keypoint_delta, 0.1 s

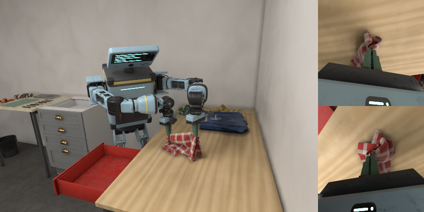R 36 533 1154, 0 100 -1, 72 1 69, 2. L 181 477 1015, 0 100 -1, -72 0 -69, 3. Base. Camera 1448, -1 29 96, 100 5 0

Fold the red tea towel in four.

R500499500480500481520500519 L500484500497500497503500503 B500500500
